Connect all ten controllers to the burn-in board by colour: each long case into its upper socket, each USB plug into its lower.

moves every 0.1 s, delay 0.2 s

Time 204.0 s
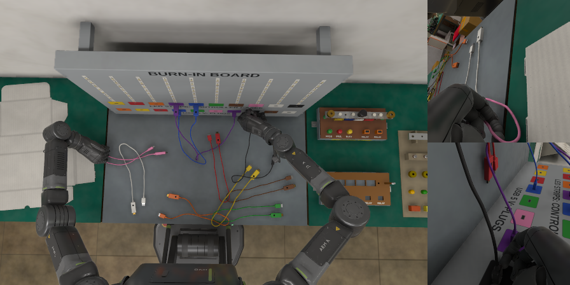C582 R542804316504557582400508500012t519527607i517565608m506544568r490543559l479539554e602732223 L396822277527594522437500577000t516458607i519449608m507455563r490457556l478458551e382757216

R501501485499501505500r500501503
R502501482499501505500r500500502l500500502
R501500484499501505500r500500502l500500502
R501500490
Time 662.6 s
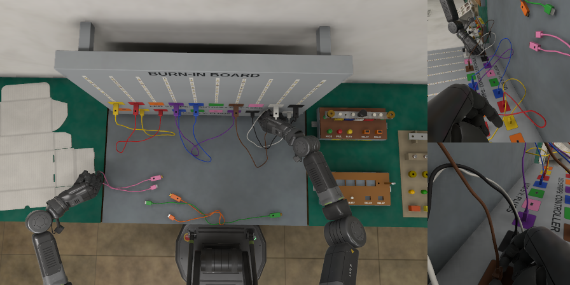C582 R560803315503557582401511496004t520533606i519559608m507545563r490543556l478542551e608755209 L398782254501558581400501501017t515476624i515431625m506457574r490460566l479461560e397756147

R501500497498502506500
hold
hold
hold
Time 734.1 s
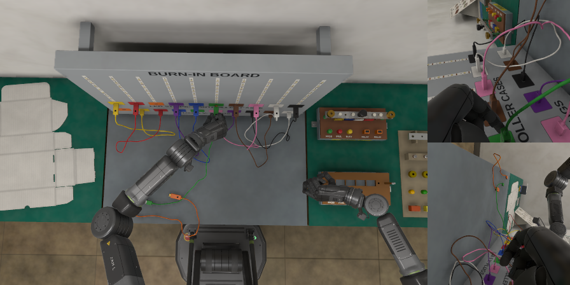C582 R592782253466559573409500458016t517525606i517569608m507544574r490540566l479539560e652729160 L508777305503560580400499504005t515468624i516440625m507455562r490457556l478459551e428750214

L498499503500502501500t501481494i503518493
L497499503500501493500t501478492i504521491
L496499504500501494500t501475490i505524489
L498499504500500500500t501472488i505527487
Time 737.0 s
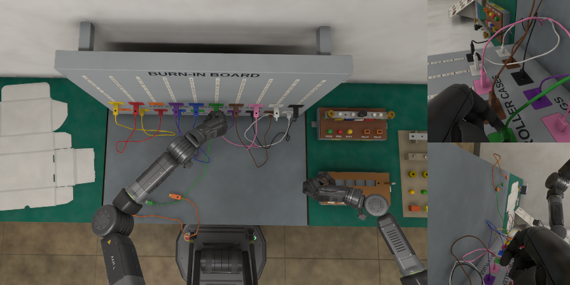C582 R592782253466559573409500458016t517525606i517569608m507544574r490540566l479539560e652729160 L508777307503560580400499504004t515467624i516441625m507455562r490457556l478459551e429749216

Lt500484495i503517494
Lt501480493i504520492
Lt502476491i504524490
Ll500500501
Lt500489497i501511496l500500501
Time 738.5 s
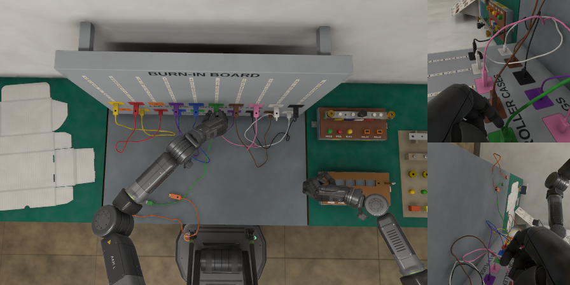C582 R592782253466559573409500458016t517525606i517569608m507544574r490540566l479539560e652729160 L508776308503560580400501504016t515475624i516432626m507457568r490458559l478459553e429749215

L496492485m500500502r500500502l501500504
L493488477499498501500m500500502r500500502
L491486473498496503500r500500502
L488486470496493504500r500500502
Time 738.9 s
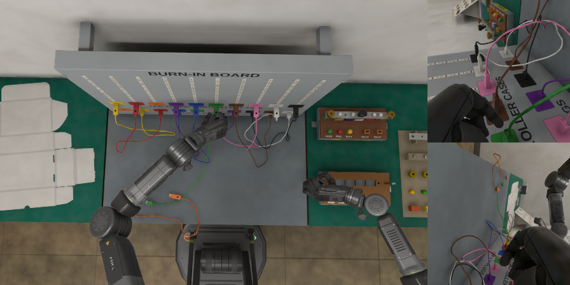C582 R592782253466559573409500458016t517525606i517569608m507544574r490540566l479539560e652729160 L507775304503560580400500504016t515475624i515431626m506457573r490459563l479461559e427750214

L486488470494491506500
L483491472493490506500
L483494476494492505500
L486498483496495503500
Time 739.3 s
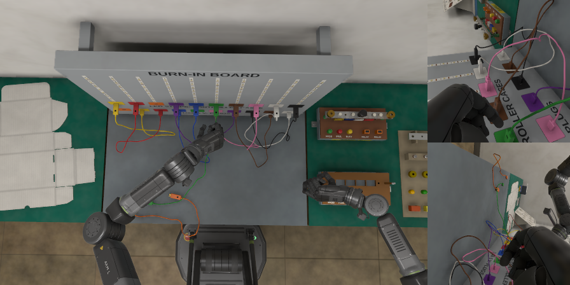C582 R592782253466559574409500458016t517525606i517569608m507544574r490540566l479539560e652729160 L502770293492564576400494494016t515475624i515431626m507457574r490459566l479461560e422750211

hold
hold
L499499500
hold
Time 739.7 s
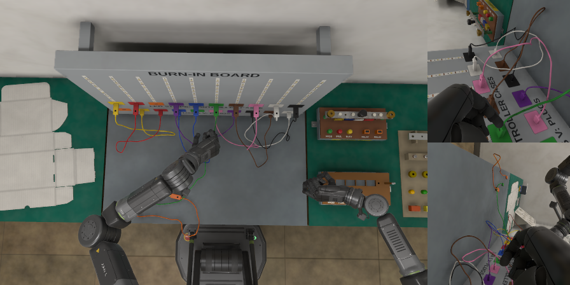C582 R592782253466559574409500458016t517525606i517569608m507544574r490540566l479539560e652729160 L498770287485567573401490489016t515475624i515431626m507457574r490459566l479461560e419750209

Li499499500
Lt500506501i499492501
Lt500518502i499480501
Lt500527501i500471500
Lt501527498i501473497
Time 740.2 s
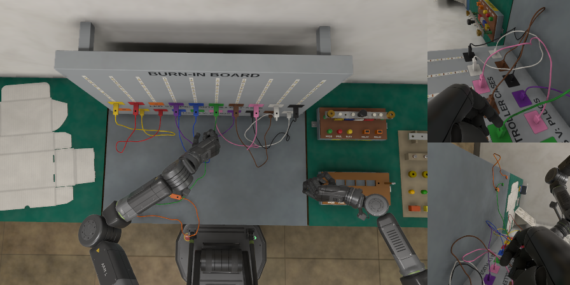C582 R592782253466559573409500458016t517525606i517569608m507544574r490540566l479539560e652729160 L498769287485567572401490489018t515476624i515429626m507457574r490459566l479461560e419750209

Lt500521497i501483497
hold
hold
hold
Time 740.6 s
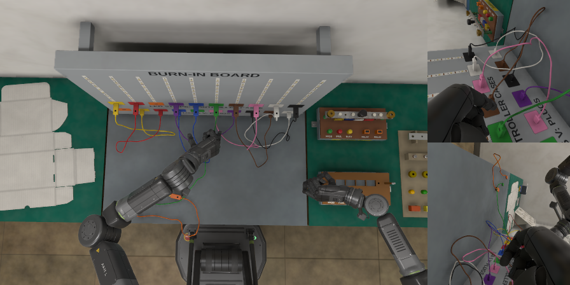C582 R592782253466559573409500458016t517525606i517569608m507544574r490540566l479539560e652729160 L498769287485567572401490489065t515507624i515398625m507457574r490459566l479461560e419750209

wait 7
L498499498500499500500t501497501i500502501
L490500493500497502500t501489502i500513502
L481502487500495504500t500484501i500518498
L471504481500492507500t500486498i500514496
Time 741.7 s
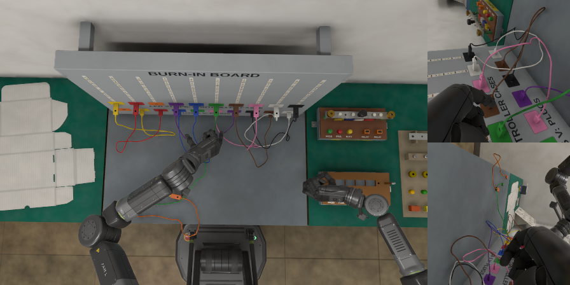C582 R592782253466559573409500458016t517525606i517569608m507544574r490540566l479539560e652729160 L498769287485567572401490488071t515512623i515394624m507457574r490459566l479461560e419750209

L466505477499488510500t500490493i500510489
L464505475498485512500t500490486i501511485
L465506474498484512500t501490485i501511488
L466508474497483512500t501490489i501510494
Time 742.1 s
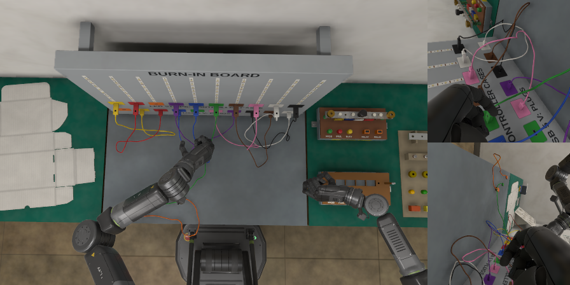C582 R592782253466559573409500458016t517525606i517569608m507544574r490540566l479539560e652729160 L488771280471566570404481478043t515494622i515415620m507457574r490459566l479461560e414750204

L467511474497483511500t501488495i501508499
L470514473497482510500t500494498i501503499m500500499l500500499
L472517472497481508500t500499499i500502500m499500500l500500499
L474520471498480506500t500499500i500501500l500501500
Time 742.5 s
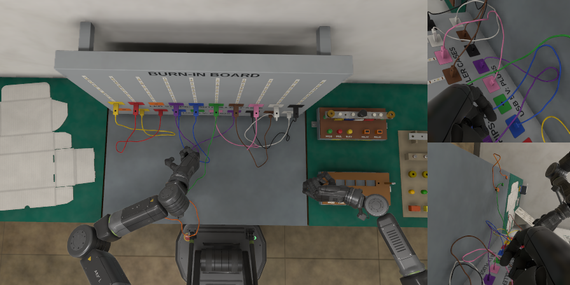C582 R592782253466559574409500458016t517525606i517569608m507544574r490540566l479539560e652729160 L474774270447562559415466459023t517481607i517429608m507457574r490459566l479461560e411751200

L476522471499479503500m500500501l500500501
L477524471502479501500t500497500
L479524471504480499500t500494498i501507498m500500499r500500499l500499499
L480524472506481497500t500499500i500501500m500499500r500501500l500500499
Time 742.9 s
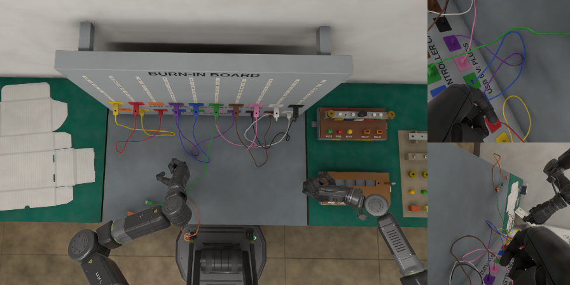C582 R592782253466559574409500458016t517525606i517569608m507544574r490540566l479539560e652729160 L463782258429558541432458440018t517477607i517431608m506457574r490459566l479461560e410755196

L481523472508481496500i500499500
L481523474510482496500m500500501r500500501l500500501
L481523474511483496500
L481523474512484496500i500499500
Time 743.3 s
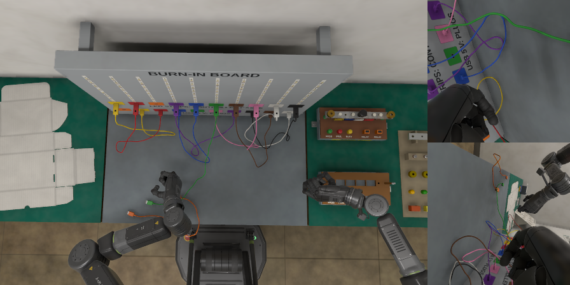C582 R592782253466559574409500458016t517525606i517569608m507544574r490540566l479539560e652729160 L455791246422558525449466421015t517475606i517433607m506456574r490460566l478461559e409760186

L481524473513485496500
L481526473513486497500
L482528475513487497500e496503475
L486528481511489498500
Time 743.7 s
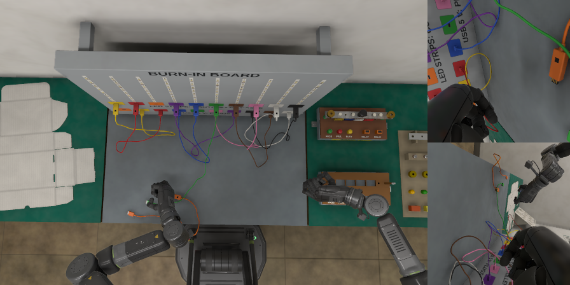C582 R592782253466559574409500458016t517525606i517569608m507544574r490540566l479539560e652729160 L448800236421559517467482407017t516476607i517431607m506457575r490460566l478461560e406763174

L490527487508492499500
L495524493505495500500
L498520497
L499512500501499500500
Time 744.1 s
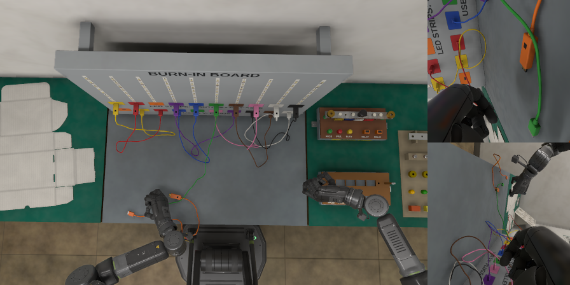C582 R592782253466559574409500458016t517525606i517569608m507544574r490540566l479539560e652729160 L442812227420559514482499402017t516476607i517431607m506457575r490460566l478461560e406765165

hold
hold
hold
hold
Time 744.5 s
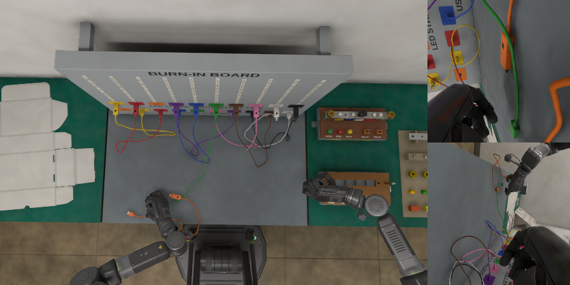C582 R592782253466559574409500458016t517525606i517569608m507544574r490540566l479539560e652729160 L442817226420558514483500401017t516476607i517431607m506457575r490460566l478461560e407766164

hold
L499500502
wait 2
L500500501
hold
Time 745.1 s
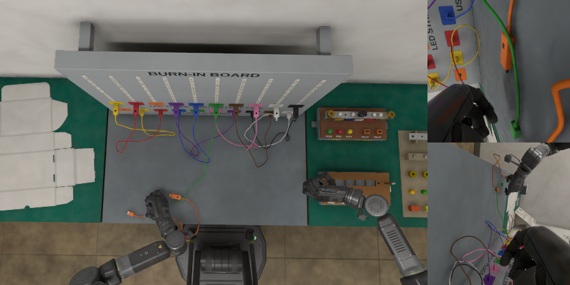C582 R592782253466559574409500458016t517525606i517569608m507544574r490540566l479539560e652729160 L442817227420559514483500401017t516476607i517431607m506457575r490460566l478461560e407766164

hold
L499506500500501500500t501495500i500505501
L499513500500502499500
L499516499i501505500
L500513500500501500500t500498500i501506500
L500507500i501506500
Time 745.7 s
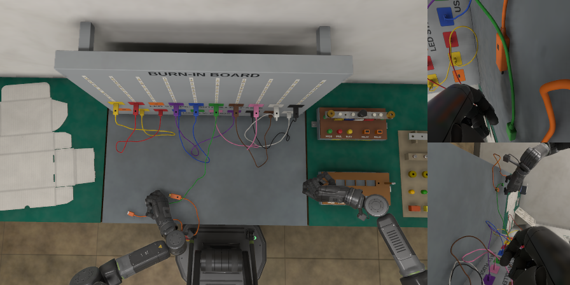C582 R592782253466559574409500458016t517525606i517569608m507544574r490540566l479539560e652729160 L441819227420559515482500402012t517472607i517434608m506457575r490460566l478461560e407767164

Lt500498500i500505500
Lt501497500i501506500
Lt501496499i501506499
Lt500500499i500502498
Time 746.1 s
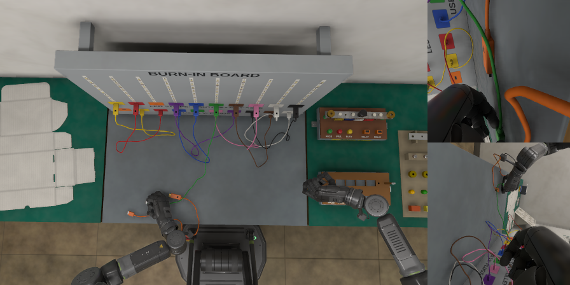C582 R592782253466559574409500458016t517525606i517569608m507544574r490540566l479539560e652729160 L442822227420558516481501402006t517469607i518439609m506457574r490460566l478461560e408767164

Lt500498498i500504497m500500499r500500499l501500499
Lt500495497i501506496m500500497r500500497l501500497
Lt501494497i501507496
Lt501495498m500500497r500500497l501500497
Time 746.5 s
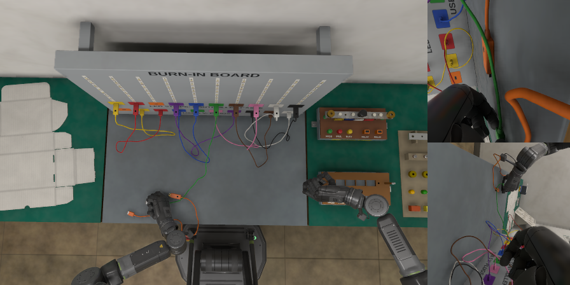C582 R592782253466559574409500458016t517525606i517569608m507544574r490540566l479539560e652729160 L442822227420559515481501402005t517469606i518441608m506457574r490460566l478461560e408767164

Lt501494498i502508497m500500497r500500497l501500497
Lm500500497r500500497
L499498500t501490495i502513493m500500497r500500497l500500498
L499493500499501500500t502484491i503518489m500500497r500500497l500500498
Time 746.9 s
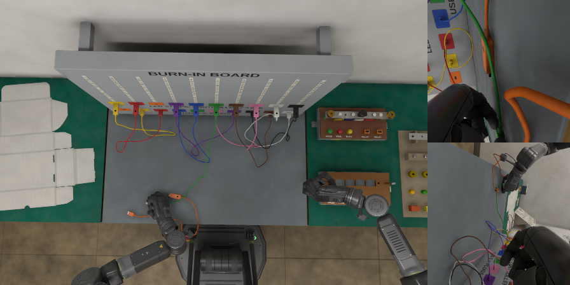C582 R592782253466559574409500458016t517525606i517569608m507544574r490540566l479539560e652729160 L442822227420559515481501402004t517467606i518440608m506457570r490460562l479461556e408767164

L499484500t502485492i504517490m500500497l500500498
L499477501500501500500t501489495i503513493m500500497r500499497l500499498
L501472501t500493496i502509495m500500497e492492506
L503469503500501500500m500499498l500499499
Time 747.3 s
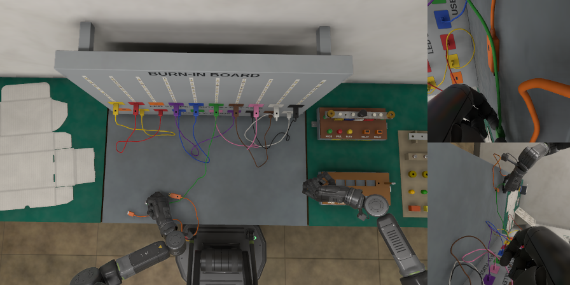C582 R592782253466559574409500458016t517525606i517569608m507544574r490540566l479539560e652729160 L442818227421559516480500402004t518467607i518441609m506457566r491460559l479460553e406766164

L509466506500503500500m500499498r499499499l500499499
L517466510500506500500m500499499
L526469515500510500500
L536474519501514500500m500499500r500498499
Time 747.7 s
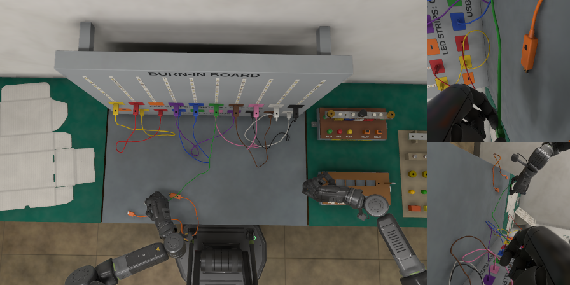C582 R592782253466559574409500458016t517525606i517569608m507544574r490540566l479539560e652729160 L443808228421559518478500402004t518467606i519441609m506456563r490459557l479459551e405764166

L544480523501518500500
L547484525500520500500e517507525
L549485527500521500500e517504528
L549486527501521500500t501491495i502511493e518502528
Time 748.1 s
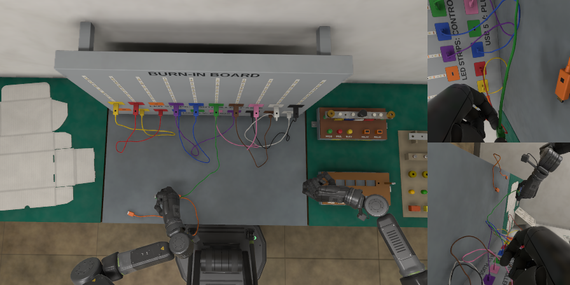C582 R592782253466559574409500458016t517525606i517569608m507544574r490540566l479539560e652729160 L457797235425559531462501408004t518467606i519441609m506455563r490457556l478459551e409766173

L548487528501521499500t501489494i502513492e517501527
L546488532500521499500t501487493i502515491e515498528
L542491538500519499500t502485492i503516490e516495530
L535494544500514500500t502484490i504518488
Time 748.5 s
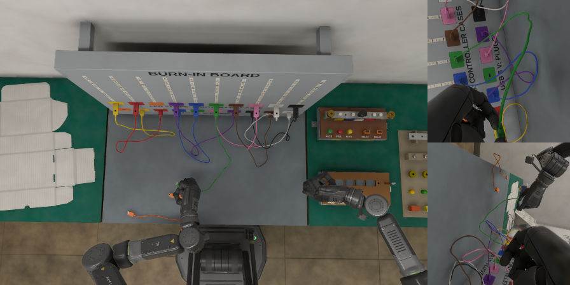C582 R592782253466559574409500458016t517525606i517569608m507544574r490540566l479539560e652729160 L476792247437558551438501422004t518467606i519441609m506455563r490457556l478459551e416768183

L527499550501509499500t502483490
L520502554501506499500
L513507554500506499500
L508510553500508499500
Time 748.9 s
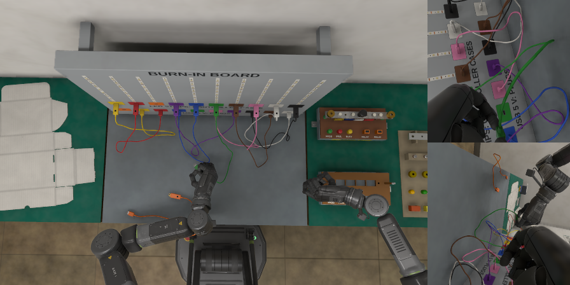C582 R592782253466559574409500458016t517525606i517569608m507544574r490540566l479539560e652729160 L492789264448558563423501436004t518467607i518441609m506455563r490457556l478459551e424766195

L503513549500510499500e503486518
L498515545500511499500
L494516540500513499500
L490517535500517499500t502481489i505519487
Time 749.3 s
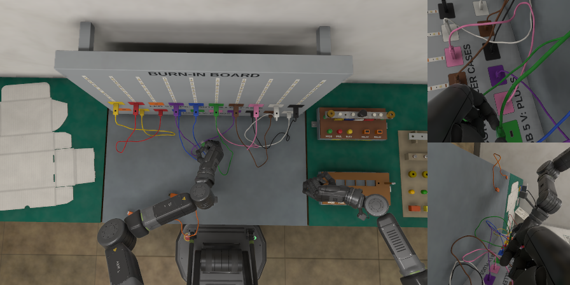C582 R592782253466559574409500458016t517525606i517569608m507544574r490540566l479539560e652729160 L497793285455558568417501444004t518467607i518441609m506455563r490457556l478459551e428762204

L488514527500518499500
L487511519500517500500
L488508512500514500500
L490506509500514500500t501483490i504518489l500499500
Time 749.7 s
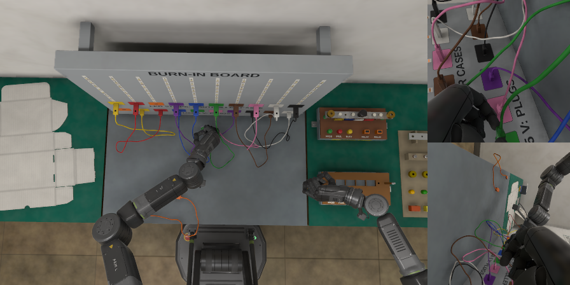C582 R592782253466559574409500458016t517525606i517569608m507544574r490540566l479539560e652729160 L495799299470558576407502462004t518467607i518441609m506455563r490457556l478459551e426756208

L490506510499515499500t501487493i503514492m500500499l500499499
L490506513499517499500t500491495i502511494
L489505514500516499500t501489494i503512493
L491503513500514500500t501487493i503514492
